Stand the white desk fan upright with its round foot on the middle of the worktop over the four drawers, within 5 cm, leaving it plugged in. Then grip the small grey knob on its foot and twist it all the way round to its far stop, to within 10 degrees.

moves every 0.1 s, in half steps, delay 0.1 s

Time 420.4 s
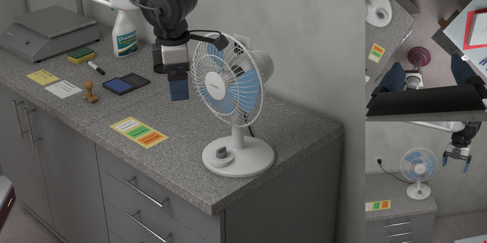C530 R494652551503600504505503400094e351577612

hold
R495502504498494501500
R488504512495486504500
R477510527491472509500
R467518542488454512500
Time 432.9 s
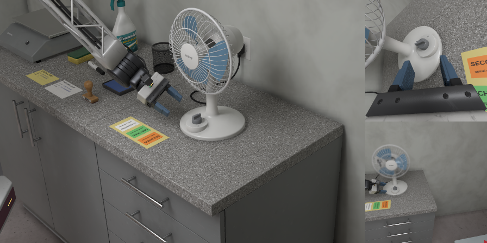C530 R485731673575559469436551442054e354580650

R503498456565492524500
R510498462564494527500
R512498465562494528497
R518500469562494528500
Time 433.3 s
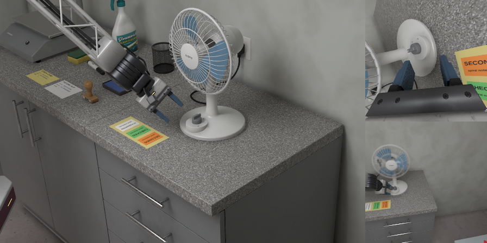C530 R486731664566575501430561463054e349578642

R522500472562492528500
R529500477559492531500
R531500481557490535500
R533502486554486538500
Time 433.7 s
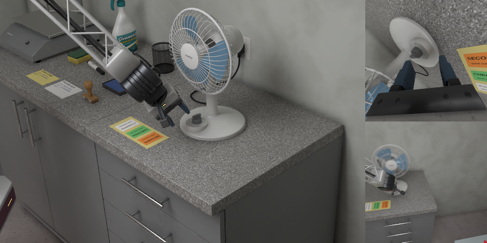C530 R491730658545578543417555488051e363579633

R534502488549484543500
R536502492543482548500
R537504493540478552497
R536506496532478549500
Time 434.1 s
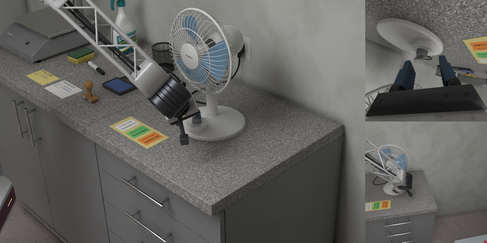C530 R498731655514568572404528492051e383588626

R530506499525478543500
R522504500516484532500
R515506499510490520500
R509502500504494509500
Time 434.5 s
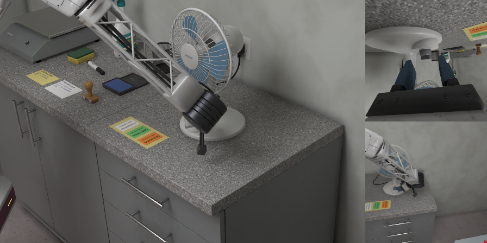C530 R504732655488557581402504483048e397595624

R503502501
hold
hold
R497504512
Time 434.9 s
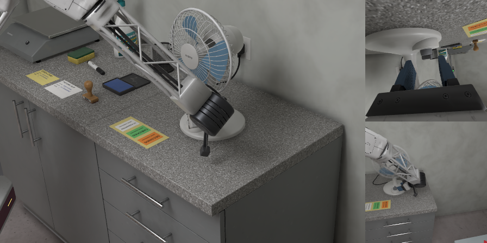C530 R505732655483555582402500480048e399597624

R495506527
R493510541
R491514551
R489516552
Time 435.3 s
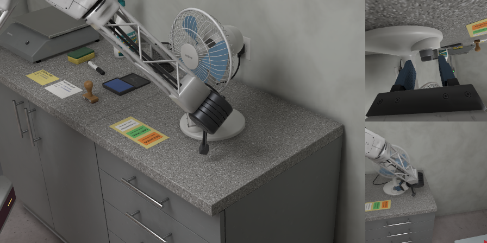C530 R504733661484555582402500480048e400597627

R490514545
R492508530
R495504518
R499502507
